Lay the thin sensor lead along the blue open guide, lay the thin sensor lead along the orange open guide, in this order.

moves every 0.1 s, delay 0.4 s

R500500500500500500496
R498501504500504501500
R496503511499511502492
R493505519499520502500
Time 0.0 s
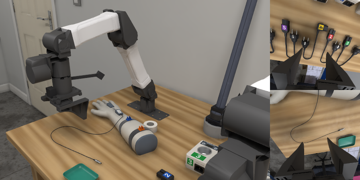C523 R452610450502600501569499427075 L554612343500600502569501428075

R489506528499530503492
R486505530499538504500
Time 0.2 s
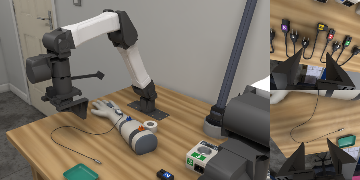C523 R452610450502600501569499427071 L554612343500600502569501428075

R485507529498544504492
R486511526499548504500
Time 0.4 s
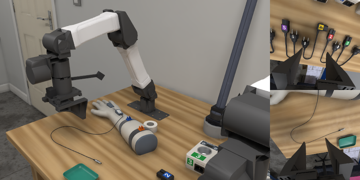C523 R452612451502600501567499425064 L554612343500600502569501428075

R487516524499551504491
R487520520499552504500
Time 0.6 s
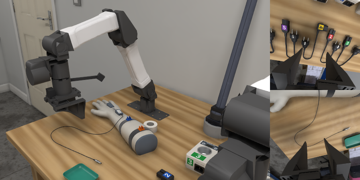C523 R451613456503600502556500417056 L554612343500600502569501428075

R487521516499552505494
R487522512499551505500
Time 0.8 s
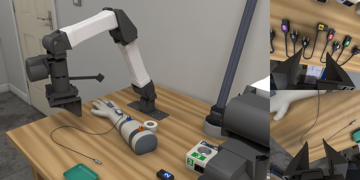C523 R449615461503600502538500408048 L554612343500600502569501428075

R487522508499549505495
R488520505499545506500
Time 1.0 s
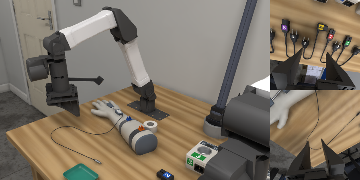C523 R448618465504600502516501401039 L554612343500600502569501428075

R489518502499539506500
R489512499498530506500
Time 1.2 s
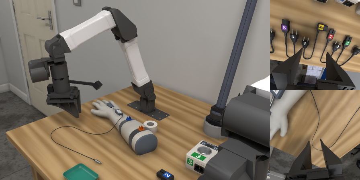C523 R447622469505600502493502400033 L554612343500600502569501428075

R490505498498521506500
hold
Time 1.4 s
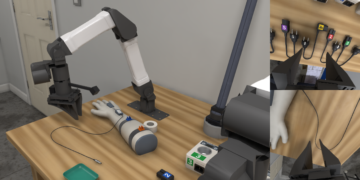C523 R447626471505600502471503404028 L554612343500600502569501428075

R492497498
hold
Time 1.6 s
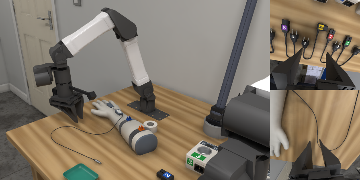C523 R446629472505600502455504411028 L554612343500600502569501428075

R497501499499503502500
R499507499
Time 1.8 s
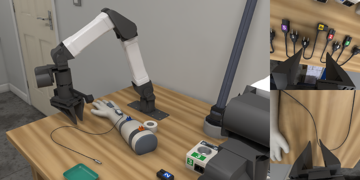C523 R446630472504600501447503415028 L554612343500600502569501428075

R500514499
R501519499500502500500
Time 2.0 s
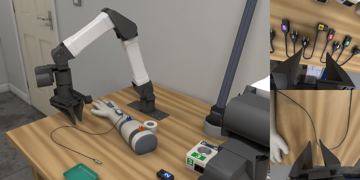C523 R445630471502600501445502417028 L554612343500600502569501428075

R500520499
R498520499
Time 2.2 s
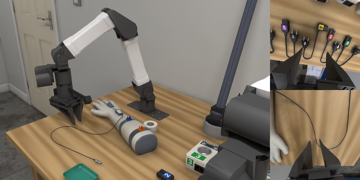C523 R444631471502600500444501417028 L554612343500600502569501428075

R498520499
R500519500500501499500
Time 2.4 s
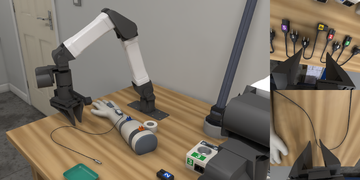C523 R445632471502600500444501417028 L554612343500600502569501428075

R500517500
R500516500
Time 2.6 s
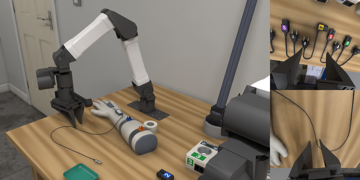C523 R445634471501600500443501418028 L554612343500600502569501428075

R500514499500501499472
hold
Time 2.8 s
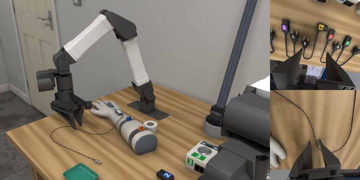C523 R445636471501600500443501418028 L554612343500600502569501428075

hold
hold
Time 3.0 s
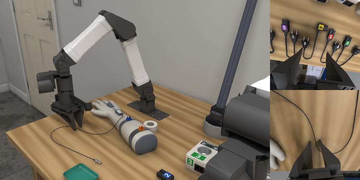C523 R445637471501600500443501418028 L554612343500600502569501428075

hold
hold
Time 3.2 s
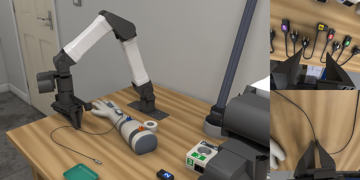C523 R445637471501600500443501418002 L554612343500600502569501428075

R497500498500497499500
R495486497500493500500
R493475495500487500500
R491464491499481500500
R493459487500474500500
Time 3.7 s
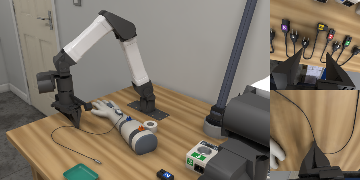C523 R445637471501600500443501418000 L554612343500600502569501428075

R499458484501468498500
R506459479502461497500
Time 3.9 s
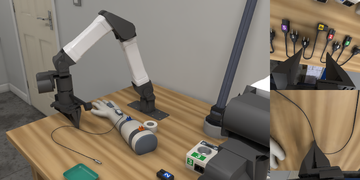C523 R444636471501600500445501417000 L554612343500600502569501428075

R512460474503456496500
R519460469503452497500
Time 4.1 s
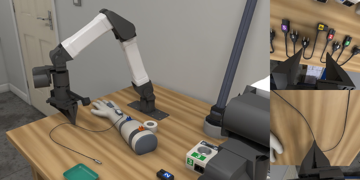C523 R441630469498600499451498413000 L554612343500600502569501428075

R526460466503448498500
R534462465503445500500
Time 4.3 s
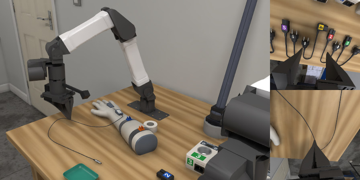C523 R439623465496600498464496407000 L554612343500600502569501428075

R540463466502443502500
R547465468501442504500
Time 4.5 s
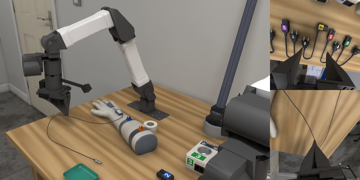C523 R439617460495600497482496402000 L554612343500600502569501428075

R551467471500442506500
R555467474499441508500
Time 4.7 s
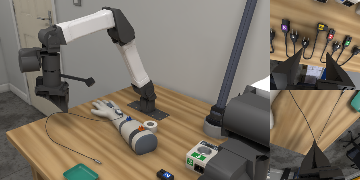C523 R441610453494600495506495400000 L554612343500600502569501428075

R558464478497440510500
R560464482496441511500
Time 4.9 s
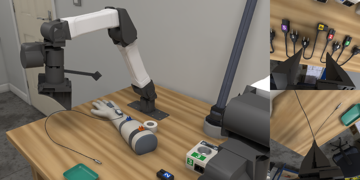C523 R447604447493599493532495406000 L554612343500600502569501428075

R561468487497442510500
R561478492500445509500
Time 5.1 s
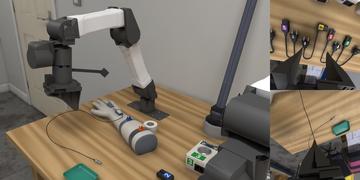C523 R455602441494599492557497418000 L554612343500600502569501428075

R560488498503448507500
R558494504504451507500
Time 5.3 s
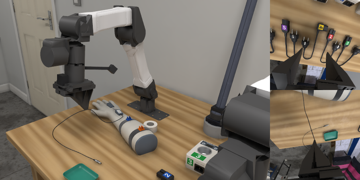C523 R464598436493599488578498437000 L554612343500600502569501428075

R555496509504455506500
R551495512502458506500
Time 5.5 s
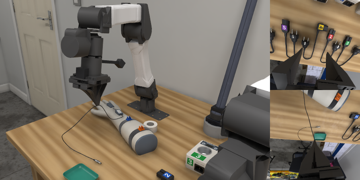C523 R474592432492598481592500461000 L554612343500600502569501428075

R547494511501462505500
R542498506502468504500
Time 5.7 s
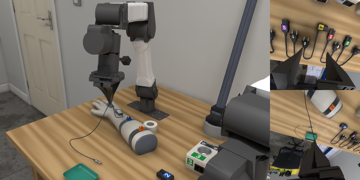C523 R484591431494598480599503486000 L554612343500600502569501428075

R537503500503474503500
R528509495505482503500
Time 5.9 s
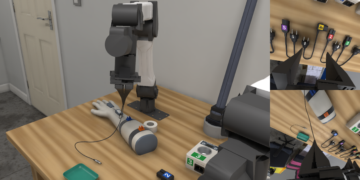C523 R493591431496598481600505508000 L554612343500600502569501428075

R520513490505488502500
R512513486503493501500
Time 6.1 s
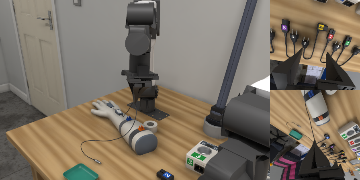C523 R501591432498598481596507526000 L554612343500600502569501428075

hold
R503503488
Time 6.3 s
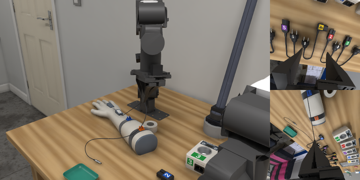C523 R507591433500598482592507538000 L554612343500600502569501428075

hold
hold
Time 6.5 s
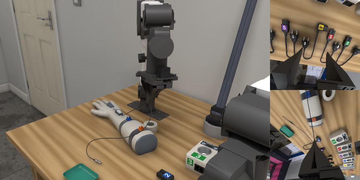C523 R510592433500599486590506544000 L554612343500600502569501428075

hold
hold
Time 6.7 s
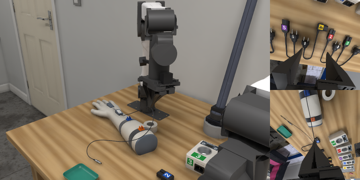C523 R510594432500599488589506545000 L554612343500600502569501428075

hold
hold
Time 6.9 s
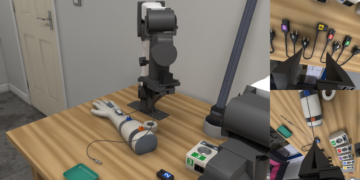C523 R510594432500599488589506545000 L554612343500600502569501428075

hold
hold
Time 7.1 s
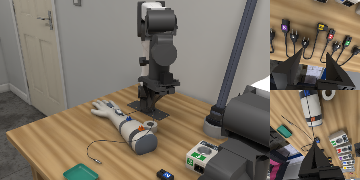C523 R510594432500599488589506545000 L554612343500600502569501428075

hold
hold
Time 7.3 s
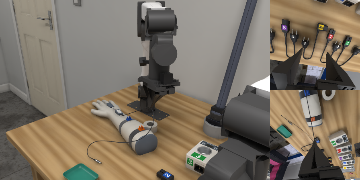C523 R510594432500599488589506545000 L554612343500600502569501428075

hold
hold
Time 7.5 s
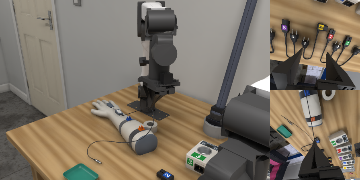C523 R510594432500599488589506545000 L554612343500600502569501428075

hold
hold
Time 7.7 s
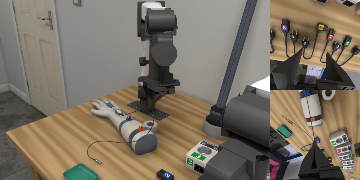C523 R510594432500599488589506545000 L554612343500600502569501428075

hold
hold
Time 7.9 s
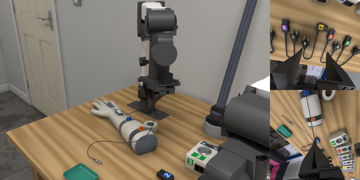C523 R510594432500599488589506545000 L554612343500600502569501428075

hold
hold
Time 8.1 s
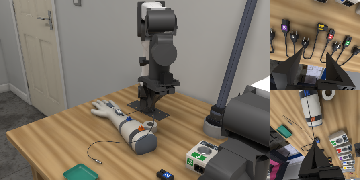C523 R510594432500599488589506545000 L554612343500600502569501428075

hold
hold
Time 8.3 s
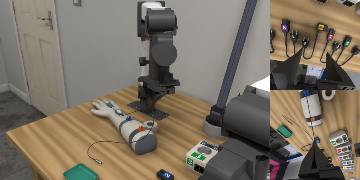C523 R510594432500599488589506545000 L554612343500600502569501428075

hold
hold
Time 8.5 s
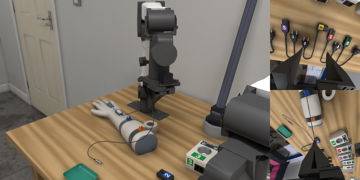C523 R510594432500599488589506545000 L554612343500600502569501428075

hold
hold
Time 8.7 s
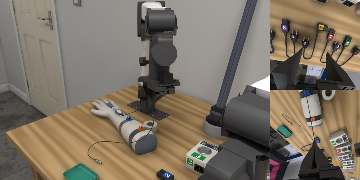C523 R510594432500599488589506545000 L554612343500600502569501428075

hold
hold
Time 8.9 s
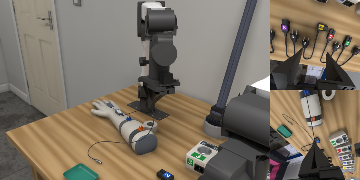C523 R510594432500599488589506545000 L554612343500600502569501428075

hold
hold
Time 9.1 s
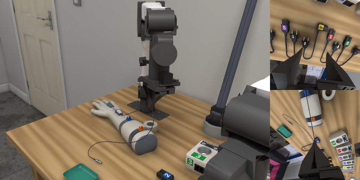C523 R510594432500599488589506545000 L554612343500600502569501428075

hold
hold
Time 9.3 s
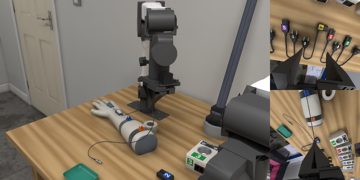C523 R510594432500599488589506545000 L554612343500600502569501428075

hold
hold
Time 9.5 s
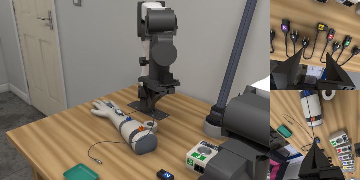C523 R510594432500599488589506545000 L554612343500600502569501428075

hold
hold
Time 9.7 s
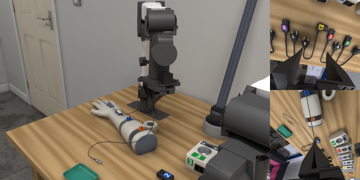C523 R510594432500599488589506545000 L554612343500600502569501428075

hold
hold
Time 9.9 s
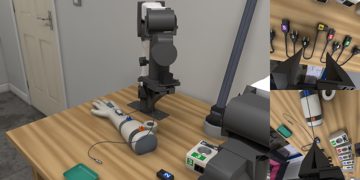C523 R510594432500599488589506545000 L554612343500600502569501428075

hold
hold
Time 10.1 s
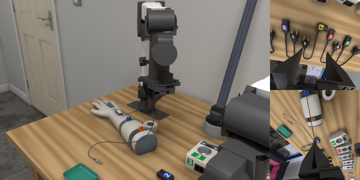C523 R510594432500599488589506545000 L554612343500600502569501428075

hold
hold
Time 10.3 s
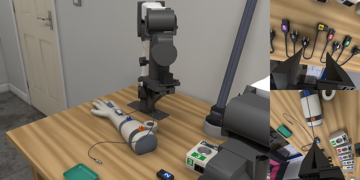C523 R510594432500599488589506545000 L554612343500600502569501428075

hold
hold
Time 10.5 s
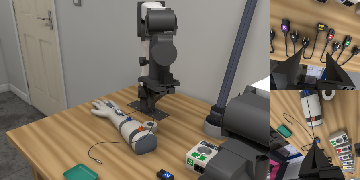C523 R510594432500599488589506545000 L554612343500600502569501428075

hold
hold
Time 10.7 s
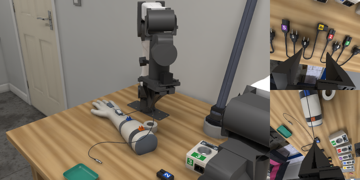C523 R510594432500599488589506545000 L554612343500600502569501428075

hold
hold
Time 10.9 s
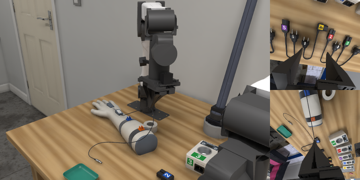C523 R510594432500599488589506545000 L554612343500600502569501428075

hold
hold
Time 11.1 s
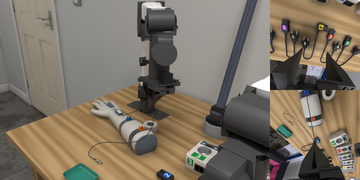C523 R510594432500599488589506545000 L554612343500600502569501428075

hold
hold
